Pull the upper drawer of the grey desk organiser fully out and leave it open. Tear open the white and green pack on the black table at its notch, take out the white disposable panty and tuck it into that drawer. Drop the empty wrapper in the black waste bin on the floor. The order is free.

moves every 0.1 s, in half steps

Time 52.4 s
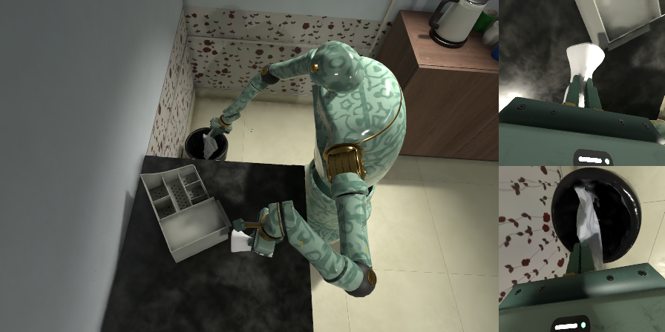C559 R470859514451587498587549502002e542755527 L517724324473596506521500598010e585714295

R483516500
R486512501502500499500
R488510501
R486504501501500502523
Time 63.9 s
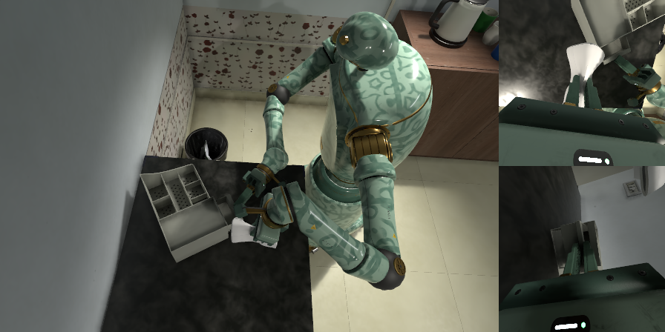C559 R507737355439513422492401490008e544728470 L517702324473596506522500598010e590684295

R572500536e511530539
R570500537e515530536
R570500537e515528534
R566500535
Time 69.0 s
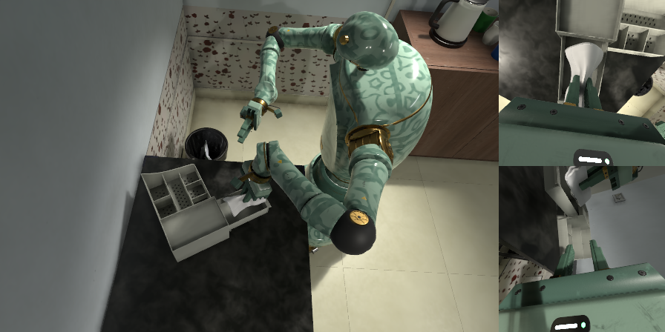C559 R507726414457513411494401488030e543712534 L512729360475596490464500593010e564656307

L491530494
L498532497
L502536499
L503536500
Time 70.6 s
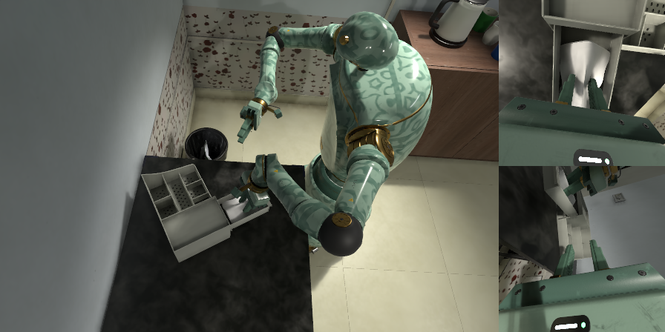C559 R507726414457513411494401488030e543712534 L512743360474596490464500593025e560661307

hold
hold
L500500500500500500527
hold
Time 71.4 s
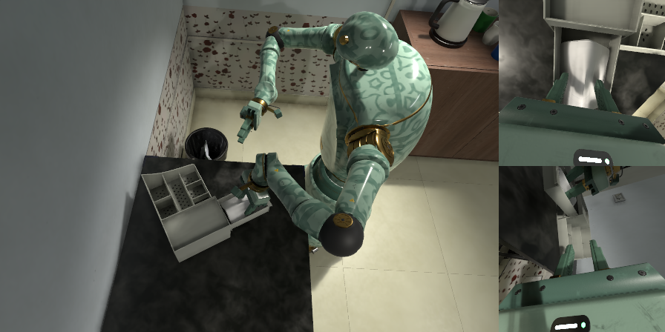C559 R507726414457513411494401488030e543712534 L512740360474596490464500593050e560661307

L503414500e531472492
L502404499
L500410487
L503422468502500499500
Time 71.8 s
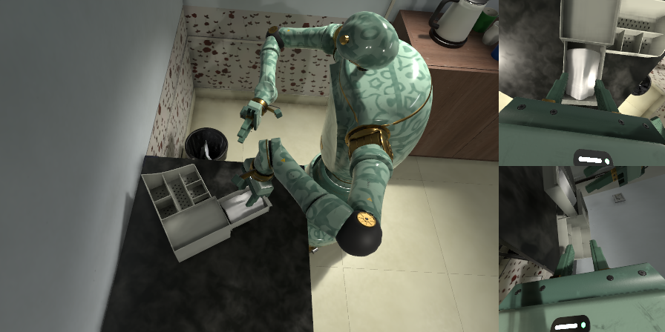C559 R507726414457513411494401488030e543712534 L513722358474596490465500594050e567655306

L509436441
L511448417e566556461
L513458403499500498500
L514462398
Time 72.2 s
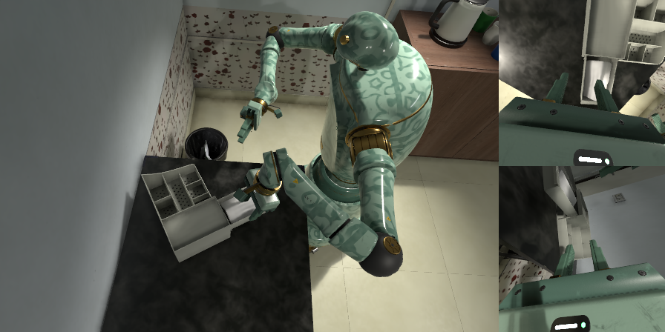C559 R507726414457513411494401488030e543712534 L514712344474596491465499594050e580665298

L512472419
L507486455
hold
L500498497
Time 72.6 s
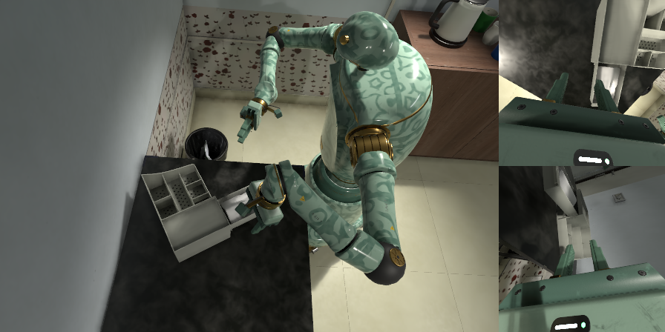C559 R507726414457513411494401488030e543712534 L515708333474596491465500594050e586674296

L502498499499500498500
hold
hold
hold
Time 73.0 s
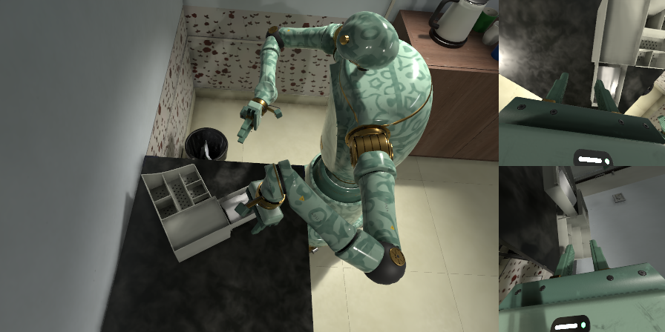C559 R507726414457513411494401488030e543712534 L515708333474596490465500594050e585673296

hold
hold
hold
hold
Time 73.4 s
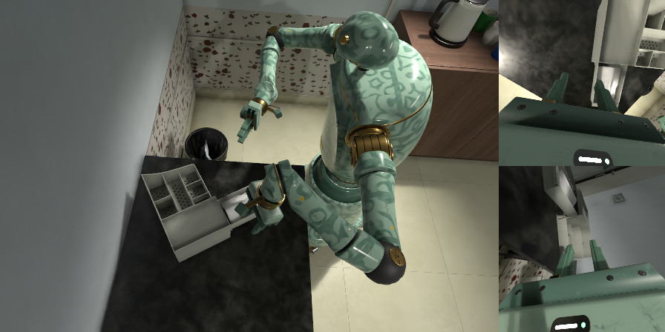C559 R507726414457513411494401488030e543712534 L515708332474596490465500594050e585673296

hold
hold
hold
hold
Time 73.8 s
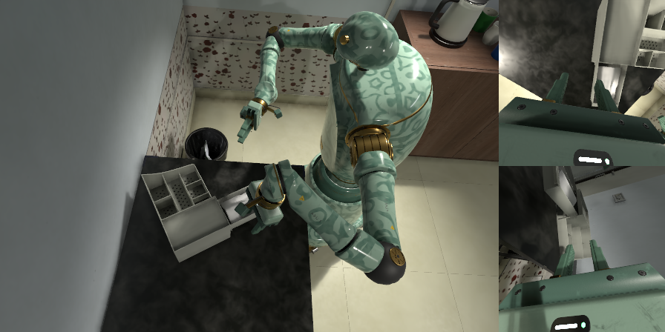C559 R507726414457513411494401488030e543712534 L515708332474596490465500594050e585673296

done
